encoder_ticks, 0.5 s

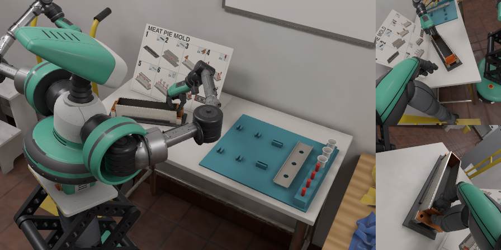R joints 97 12 -90 68 124 -78 -80, 484 76 59, 3 3 -100, -65 76 1, 0, tips 15 38 124, 24 53 125, 7 53 125, -10 43 56, -22 42 51. L joints 107 117 -71 105 134 -105 -43, 245 461 229, -19 -15 -97, -62 78 0, 96, tips 15 12 123, 21 -106 124, 4 -106 125, -13 -107 122, -28 -104 102. Torso joints 216. Base. Camera -377 -1020 1105, 50 59 -63, 77 -63 2
3151,2187,1027,2818,3462,1158,1142,0,15,38,124,24,53,125,7,53,125,-10,43,56,-22,42,51,3267,3379,1245,3246,3571,855,1554,96,15,12,123,21,-106,124,4,-106,125,-13,-107,122,-28,-104,102,216,0,0,2048

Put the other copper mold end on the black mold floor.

3148,2181,1029,2804,3465,1145,1131,3,15,36,124,24,55,125,7,55,125,-10,43,56,-21,41,51,3267,3379,1246,3247,3571,855,1554,96,15,12,123,21,-106,124,4,-106,125,-13,-107,122,-28,-104,102,216,0,0,2048
